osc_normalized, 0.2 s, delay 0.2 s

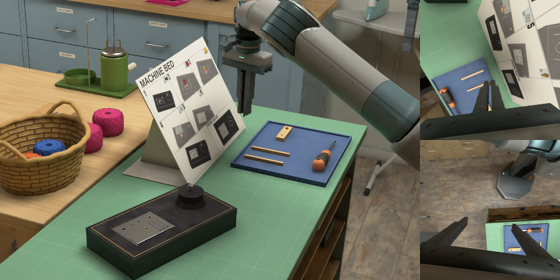R 364 -339 294, 0 0 -100, 0 100 0, 128. L 675 58 138, 0 -1 -100, 100 -5 0, 8. Base. Camera -193 1541 843, 50 -76 -42, -83 -56 3

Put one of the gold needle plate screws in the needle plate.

[0.000, 0.000, 0.000, 0.000, 0.000, 0.000, -1.00, 0.001, 0.301, 0.006, -0.008, -0.001, 0.143, 1.00, 0.000, 0.000, 0.000]
